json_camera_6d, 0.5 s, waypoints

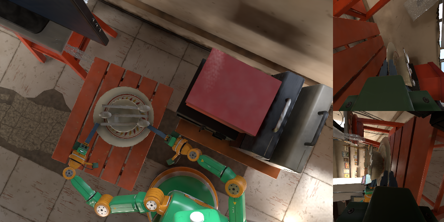R -68 73 1331, -81 -47 35, 31 17 94, 4. L -308 66 1336, 43 -85 29, 30 -17 -94, 4. Camera 1879, -1 -7 -100
{"right": {"position": [-0.068, 0.073, 1.331], "rotation": [0.498, -0.867, -0.007, 0.311, 0.171, 0.935], "gripper": 0.004}, "left": {"position": [-0.308, 0.066, 1.336], "rotation": [-0.849, -0.496, -0.182, 0.300, -0.169, -0.939], "gripper": 0.004}}

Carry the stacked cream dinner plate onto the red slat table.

{"right": {"position": [-0.069, 0.078, 1.381], "rotation": [0.492, -0.870, -0.012, 0.307, 0.161, 0.938], "gripper": 0.000}, "left": {"position": [-0.306, 0.068, 1.385], "rotation": [-0.844, -0.499, -0.194, 0.309, -0.157, -0.938], "gripper": 0.000}}
